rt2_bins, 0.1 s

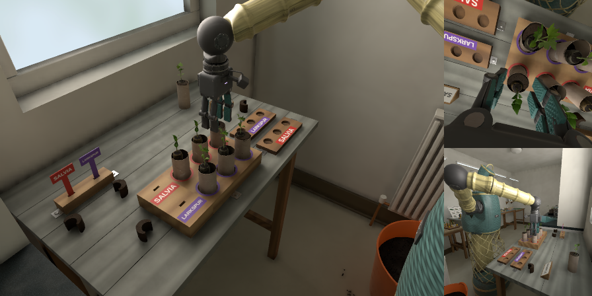R 723 -121 976, 0 0 -100, -7 100 0, 51. Camera 258 434 1451, 49 -61 -62, -78 -62 0

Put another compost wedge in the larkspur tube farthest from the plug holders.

0 128 128 134 128 128 128 138
